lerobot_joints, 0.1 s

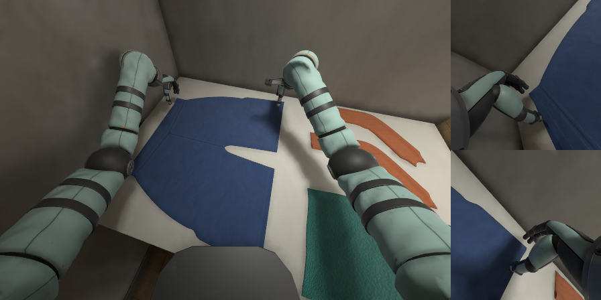R joints 69 27 -15 68 47 -100 65, 728 -222 820, 0 0 -100, 97 -25 0, 55, tips 12 6 104, 18 73 106, 3 73 105. L joints 70 21 4 61 49 -93 21, 741 218 819, 0 1 -100, -97 25 0, 55, tips 13 -6 105, 18 -73 106, 4 -73 105. Torso joints 139. Base. Head 0 42. Camera 215 0 1231, 53 0 -85, 0 -100 0
{"right_j1.pos": 68.8, "right_j2.pos": 27.1, "right_j3.pos": -15.0, "right_j4.pos": 68.2, "right_j5.pos": 46.7, "right_j6.pos": -99.9, "right_j7.pos": 65.4, "right_grip.pos": 68, "right_thumb_x.pos": 12.5, "right_thumb_y.pos": 5.7, "right_thumb_z.pos": 104.4, "right_index_x.pos": 17.9, "right_index_y.pos": 73.3, "right_index_z.pos": 105.6, "right_middle_x.pos": 3.3, "right_middle_y.pos": 73.2, "right_middle_z.pos": 105.1, "left_j1.pos": 69.9, "left_j2.pos": 20.6, "left_j3.pos": 3.5, "left_j4.pos": 60.6, "left_j5.pos": 49.1, "left_j6.pos": -92.9, "left_j7.pos": 20.9, "left_grip.pos": 68, "left_thumb_x.pos": 12.7, "left_thumb_y.pos": -5.7, "left_thumb_z.pos": 104.9, "left_index_x.pos": 17.7, "left_index_y.pos": -73.3, "left_index_z.pos": 105.5, "left_middle_x.pos": 3.5, "left_middle_y.pos": -73.2, "left_middle_z.pos": 105.3, "t1.pos": 139.0, "forward.pos": 0.0, "left.pos": 0.0, "turn_left.pos": 0.0, "pan.pos": -0.1, "tilt.pos": 41.9}

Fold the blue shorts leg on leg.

{"right_j1.pos": 68.7, "right_j2.pos": 26.7, "right_j3.pos": -15.7, "right_j4.pos": 66.1, "right_j5.pos": 45.1, "right_j6.pos": -97.4, "right_j7.pos": 65.4, "right_grip.pos": 68, "right_thumb_x.pos": 12.6, "right_thumb_y.pos": 5.3, "right_thumb_z.pos": 104.4, "right_index_x.pos": 17.9, "right_index_y.pos": 73.1, "right_index_z.pos": 105.6, "right_middle_x.pos": 3.3, "right_middle_y.pos": 72.9, "right_middle_z.pos": 105.1, "left_j1.pos": 70.2, "left_j2.pos": 20.6, "left_j3.pos": 2.9, "left_j4.pos": 57.8, "left_j5.pos": 48.8, "left_j6.pos": -89.6, "left_j7.pos": 18.3, "left_grip.pos": 69, "left_thumb_x.pos": 12.8, "left_thumb_y.pos": -5.2, "left_thumb_z.pos": 104.9, "left_index_x.pos": 17.7, "left_index_y.pos": -73.1, "left_index_z.pos": 105.1, "left_middle_x.pos": 3.5, "left_middle_y.pos": -73.2, "left_middle_z.pos": 105.2, "t1.pos": 139.0, "forward.pos": 0.1, "left.pos": 0.0, "turn_left.pos": 0.0, "pan.pos": -0.1, "tilt.pos": 41.9}
